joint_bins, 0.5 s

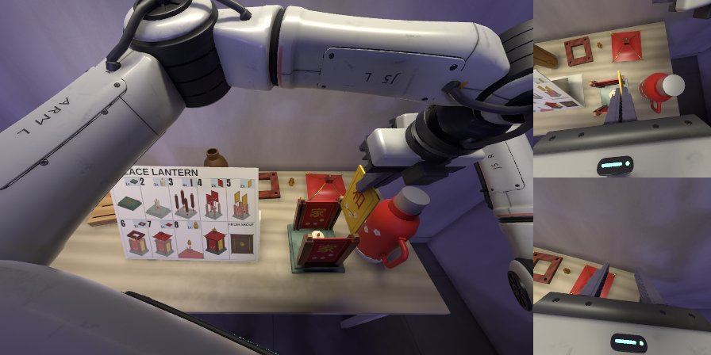R joints 62 19 -29 68 -136 74 -5, 743 -169 264, 64 31 -71, 43 -90 0, 60. L joints 110 -8 -92 80 -90 94 106, 455 -95 303, 35 11 -93, 31 -95 0, 3. Torso joints 394. Base. Camera 147 25 586, 67 22 -71, 31 -95 0

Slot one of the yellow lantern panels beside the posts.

128 128 128 128 128 128 128 120 106 127 107 139 109 108 143 0 128 128 128 128
